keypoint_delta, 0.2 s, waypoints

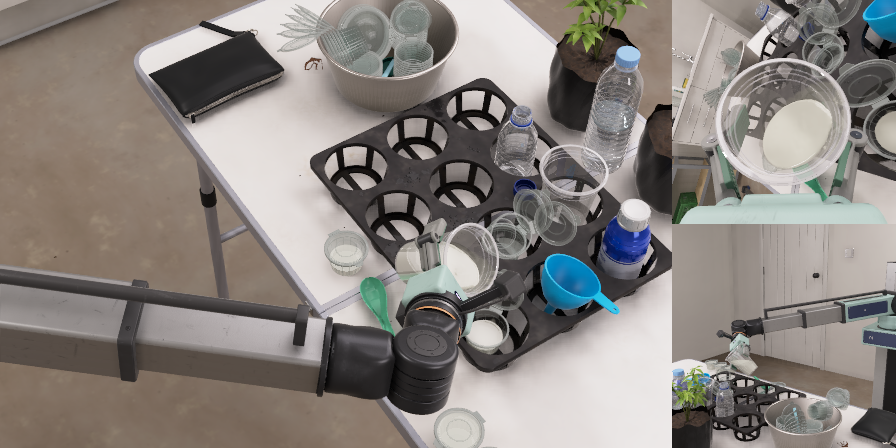R 127 1050 807, 23 33 91, 52 75 -40, 72. Camera 1173, -1 77 63, 100 1 0

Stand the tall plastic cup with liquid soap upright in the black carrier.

R496498506503508498503496499
